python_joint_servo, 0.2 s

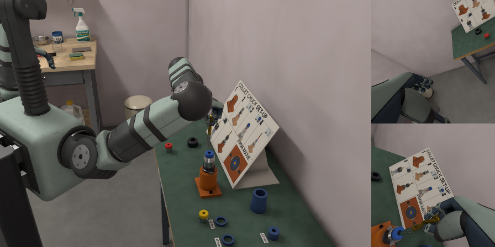R joints 145 46 52 114 69 1 -17, 507 -261 296, 1 0 -100, 98 -20 1, 1, tips 12 32 104, 20 49 106, 5 42 105, -8 36 47. L joints 166 -8 -85 125 -66 -32 -32, 304 421 372, 0 0 -100, -100 0 0, 81, tips 13 10 103, 18 -89 104, 3 -89 105, -11 -90 102. Torso joints 816. Base. Camera -332 -832 895, 67 54 -51, 63 -77 1
right.servo_j([2.539, 0.801, 0.905, 1.985, 1.201, 0.014, -0.289])
right.gripper.move(0.001)
right.move_thumb(0.012, 0.032, 0.104)
right.move_index(0.020, 0.049, 0.106)
right.move_middle(0.005, 0.042, 0.105)
right.move_ring(-0.008, 0.036, 0.047)
left.servo_j([2.906, -0.132, -1.480, 2.176, -1.151, -0.554, -0.561])
left.gripper.move(0.081)
left.move_thumb(0.013, 0.010, 0.103)
left.move_index(0.018, -0.089, 0.104)
left.move_middle(0.003, -0.089, 0.105)
left.move_ring(-0.011, -0.090, 0.102)
torso.move(0.816)
base.move(0.000, 0.000, 0.000)

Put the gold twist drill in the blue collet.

right.servo_j([2.514, 0.807, 0.892, 2.008, 1.178, 0.050, -0.272])
right.gripper.move(0.000)
right.move_thumb(0.014, 0.041, 0.101)
right.move_index(0.018, 0.039, 0.102)
left.servo_j([2.907, -0.131, -1.481, 2.176, -1.151, -0.556, -0.563])
